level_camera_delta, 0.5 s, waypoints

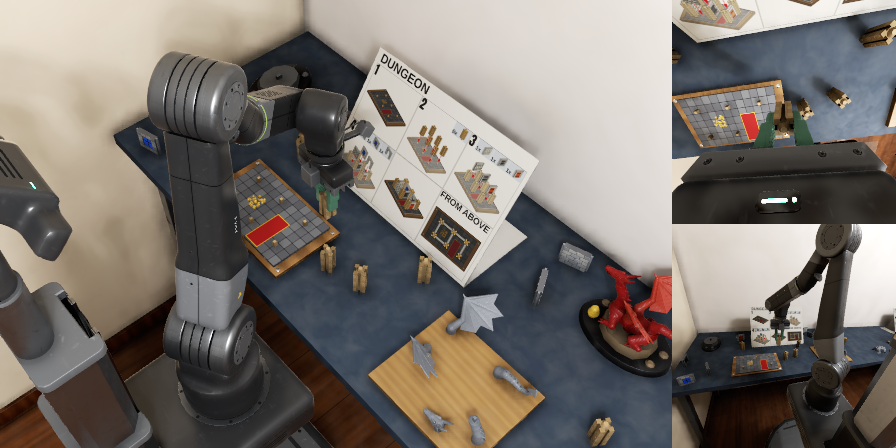R -27 1125 943, 1 100 0, 61 -1 -80, 23. Base. Camera 1271, -1 79 62, 100 1 0

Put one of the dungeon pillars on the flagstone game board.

R451563539500494501477 B500500500
